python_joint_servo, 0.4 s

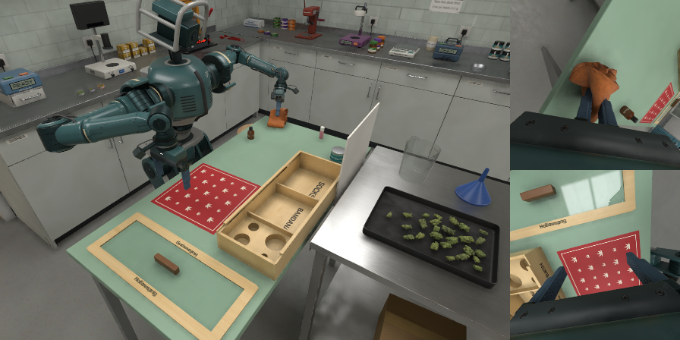R joints 135 82 -121 123 -78 98 -50, 338 -355 173, 0 0 -100, -100 -1 0, 110. L joints 91 121 -104 116 -65 70 11, 240 447 50, 21 -48 -85, 36 -77 52, 12. Torso joints 404. Base. Camera 982 -828 763, -46 66 -59, 82 57 0
right.servo_j([2.359, 1.429, -2.117, 2.151, -1.354, 1.713, -0.873])
right.gripper.move(0.110)
left.servo_j([1.588, 2.116, -1.823, 2.025, -1.130, 1.219, 0.197])
left.gripper.move(0.012)
torso.move(0.404)
base.move(0.000, 0.000, 0.000)

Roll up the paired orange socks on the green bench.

left.servo_j([1.584, 2.118, -1.838, 2.005, -1.130, 1.213, 0.168])
left.gripper.move(0.006)
